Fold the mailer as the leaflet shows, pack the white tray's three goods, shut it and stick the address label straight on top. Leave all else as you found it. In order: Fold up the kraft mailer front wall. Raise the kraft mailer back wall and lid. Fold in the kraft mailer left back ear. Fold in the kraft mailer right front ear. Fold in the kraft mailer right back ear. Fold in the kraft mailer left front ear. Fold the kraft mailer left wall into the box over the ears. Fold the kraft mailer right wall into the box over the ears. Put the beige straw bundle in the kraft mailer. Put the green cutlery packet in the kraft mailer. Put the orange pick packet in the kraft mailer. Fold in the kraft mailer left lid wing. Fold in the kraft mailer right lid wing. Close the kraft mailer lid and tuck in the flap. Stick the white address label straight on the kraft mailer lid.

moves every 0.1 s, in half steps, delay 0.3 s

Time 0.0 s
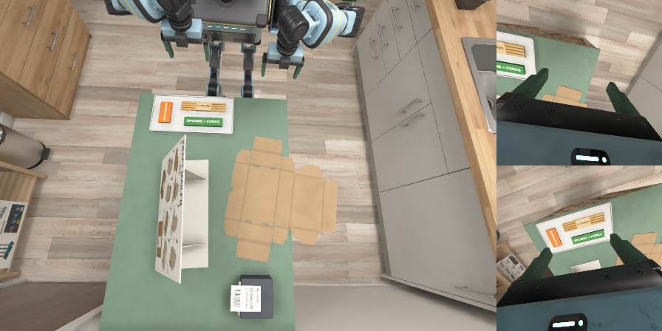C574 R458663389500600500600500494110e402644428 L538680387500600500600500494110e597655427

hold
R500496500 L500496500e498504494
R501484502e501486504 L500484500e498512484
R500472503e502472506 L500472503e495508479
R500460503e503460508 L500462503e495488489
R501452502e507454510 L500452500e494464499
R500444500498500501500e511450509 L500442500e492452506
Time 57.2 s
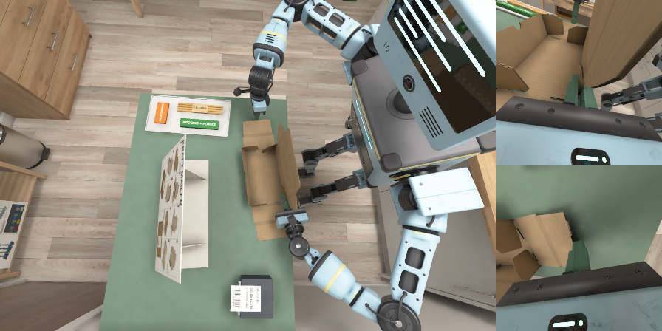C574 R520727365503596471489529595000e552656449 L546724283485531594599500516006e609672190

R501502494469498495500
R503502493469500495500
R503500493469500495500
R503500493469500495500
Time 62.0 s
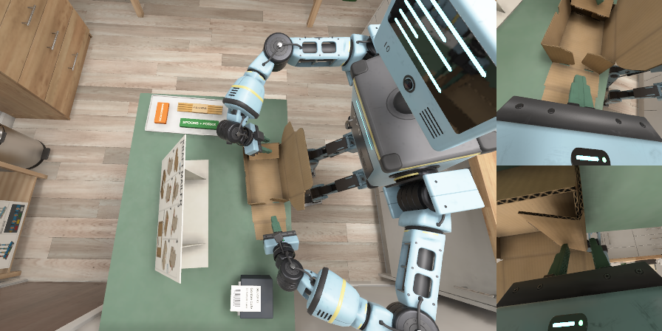C574 R532715329571570504487507599039e531657391 L529714259491567574599500513000e603658191

L423494516465500496500
L433504523466500497500
L447516536469500498500
L461528552482500498500
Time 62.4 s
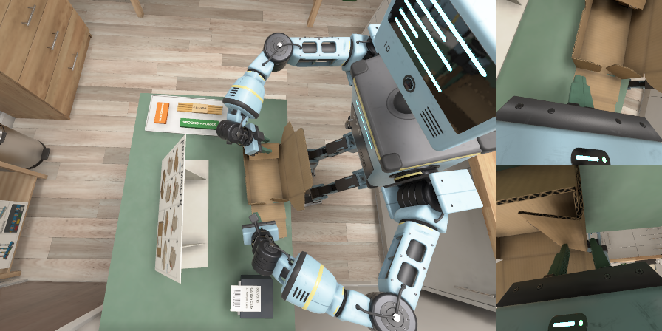C574 R532715329571570504487507599039e531657391 L512713262494584554599499513000e584649202

L473536561
L485536555e465510537
L497528544
L517516527
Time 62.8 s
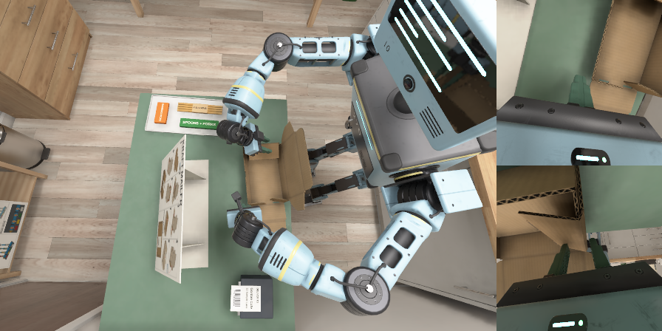C574 R532715329571570504487507599038e531657391 L502719274495591541599499513000e571648214

L534506513
L540500504500500500500
L538500505
L522500504
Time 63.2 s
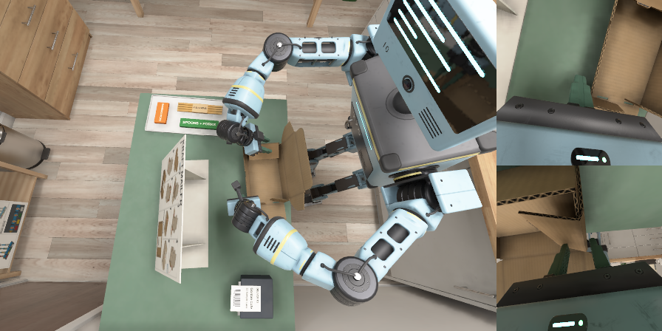C574 R532715329571570504487507599038e531657391 L507722279495591541599500513000e569648216

hold
hold
hold
hold
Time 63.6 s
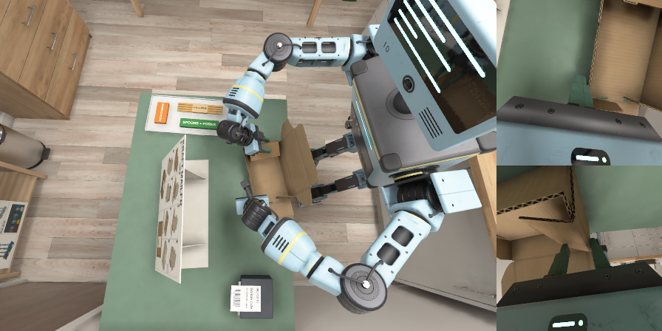C574 R532716329571570505487507599039e531657391 L511722280495591541599500513000e572646214

R505542511507502500500
R512572516514502499500
R510572520516500501500
R496502501500500500500 L497502500
hold
R498502501
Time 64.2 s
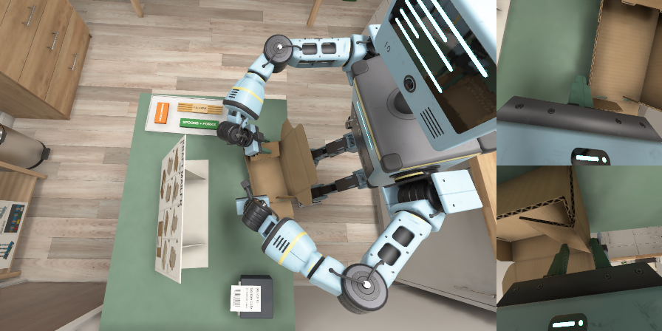C574 R533717329572569504488506599040e531659390 L511722279495591541599500513000e572646214

L500498500
hold
L498492501
L498456501
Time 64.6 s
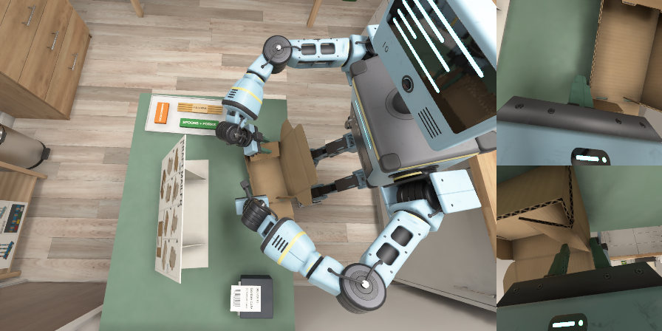C574 R532716329573569505488507599039e531659390 L511722279495591541599500513000e572646214

L504428502498498501500
L517450507496490501500
L528486512492486499540
L520500508494490499540
